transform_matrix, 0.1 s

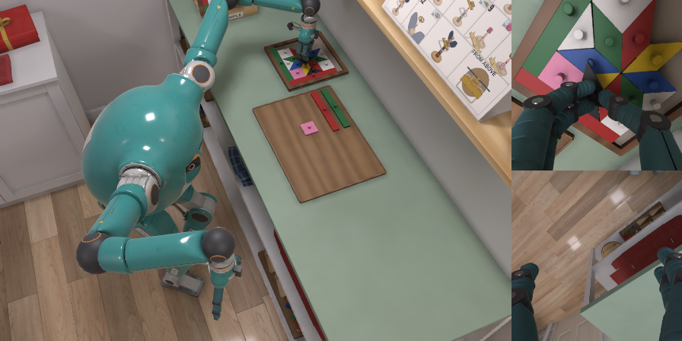R 407 -452 247, 0 0 -100, 0 100 0, 126, tips 0 -75 146, 12 74 147, -12 74 147. L 397 603 72, 0 -1 -100, 26 97 -1, 2, tips 0 10 146, 12 -10 146, -12 -9 146. Base. Camera 620 -884 1443, -16 54 -82, 96 26 -1
right matrix: -1.000 0.000 0.001 0.407 0.000 1.000 0.001 -0.452 -0.001 0.001 -1.000 0.247; gripper: 0.126; thumb: 0.000 -0.075 0.146; index: 0.012 0.074 0.147; middle: -0.012 0.074 0.147
left matrix: -0.966 0.259 0.002 0.397 0.259 0.966 -0.007 0.603 -0.004 -0.006 -1.000 0.072; gripper: 0.002; thumb: 0.000 0.010 0.146; index: 0.012 -0.010 0.146; middle: -0.012 -0.009 0.146
base: 0.000 0.000 0.000

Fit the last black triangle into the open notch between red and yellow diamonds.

right matrix: -1.000 0.000 0.000 0.407 0.000 1.000 0.000 -0.452 0.000 0.000 -1.000 0.247
left matrix: -0.991 0.131 0.003 0.374 0.131 0.991 -0.006 0.649 -0.004 -0.006 -1.000 0.072; gripper: 0.000; thumb: 0.000 0.009 0.145; index: 0.012 -0.009 0.147; middle: -0.012 -0.009 0.147
